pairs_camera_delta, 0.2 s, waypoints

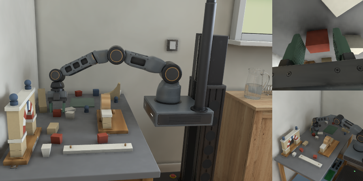R -426 107 1405, 0 100 0, 98 0 18, 54. Base. Camera 510, 5 -97 -25

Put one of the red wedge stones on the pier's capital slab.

position x=-1 y=+9 z=+1 rotation rx=+0.0 ry=+0.0 rz=+0.1 grip=-40 | base forward=+0 left=+0 turn_left=+0.0
